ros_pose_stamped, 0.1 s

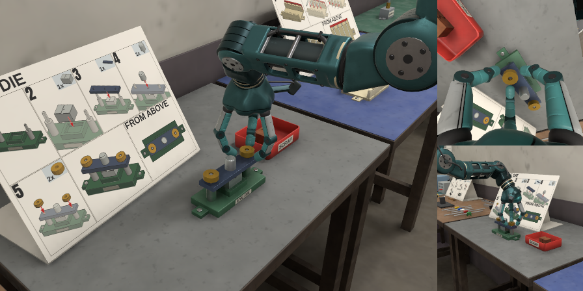R 468 72 78, -1 0 -100, -65 76 0, 41, tips 0 -29 152, 25 14 153, -25 15 152. Base. Camera -129 558 549, 70 -49 -52, -57 -82 0
pose: {position: {x: 0.4681, y: 0.0720, z: 0.0782}, orientation: {x: 0.345, y: -0.939, z: 0.001, w: 0.004}}
gripper: {position: 0.0415}
thumb: {thumb_x: 0.0000, thumb_y: -0.0293, thumb_z: 0.1520}
index: {index_x: 0.0249, index_y: 0.0144, index_z: 0.1526}
middle: {middle_x: -0.0251, middle_y: 0.0145, middle_z: 0.1522}
base: {forward: 0.0000, left: 0.0000, turn_left: 0.000}

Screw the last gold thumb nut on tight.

pose: {position: {x: 0.4681, y: 0.0721, z: 0.0762}, orientation: {x: 0.425, y: -0.905, z: -0.001, w: 0.000}}
gripper: {position: 0.0414}
thumb: {thumb_x: 0.0000, thumb_y: -0.0294, thumb_z: 0.1520}
index: {index_x: 0.0254, index_y: 0.0143, index_z: 0.1527}
middle: {middle_x: -0.0246, middle_y: 0.0145, middle_z: 0.1523}
base: {forward: 0.0001, left: 0.0000, turn_left: 0.000}
